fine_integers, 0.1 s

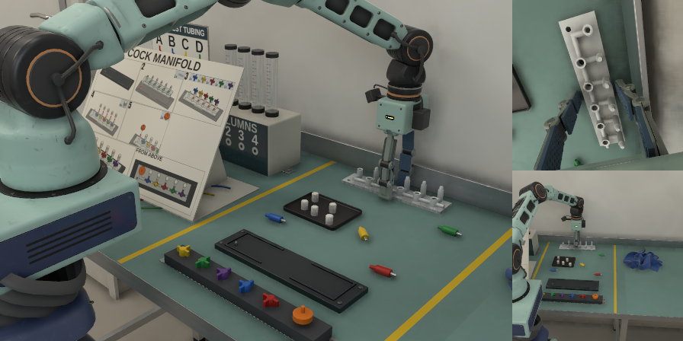R 658 -186 23, -1 0 -100, 100 2 -1, 61. Base. Camera -318 -707 520, 67 62 -40, 68 -74 -1
65785,-18604,2320,-21940,-22424,62,6078,0,0,0

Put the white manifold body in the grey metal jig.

65789,-18604,2315,-21943,-22428,71,2076,-2,0,0
